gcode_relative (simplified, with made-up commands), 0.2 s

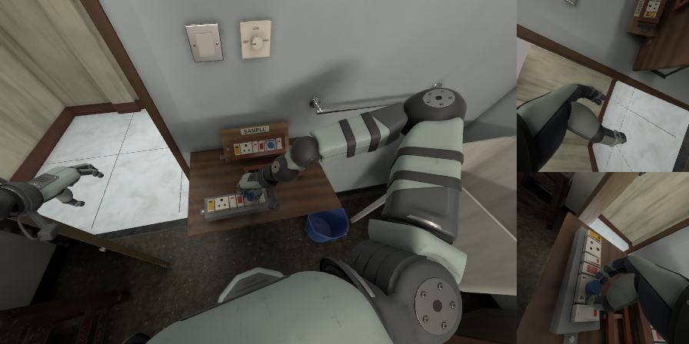R 395 -86 908, 0 0 -100, 61 79 0, 30, tips 13 15 104, 20 58 105, 6 58 106, -8 36 48. L 479 321 1041, 32 7 -94, -83 50 -25, 66, tips 12 0 104, 19 -79 105, 5 -79 105, -9 -34 55. Base. Head -19 54. Camera 123 -23 1430, 55 -19 -81, -32 -95 0

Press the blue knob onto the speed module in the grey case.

T1 G91 G1 X-2.7 Y-4.0 Z11.5 A0.0 B0.0 C0.0 S39.7
T1 M100 (thumb) -0.1 1.3 0.4
T1 M100 (middle) 0.0 0.3 -0.1
T1 M100 (ring) 0.0 -1.3 2.7
T2 G91 G1 X0.0 Y0.0 Z0.0 A0.0 B0.0 C0.0 S66.4
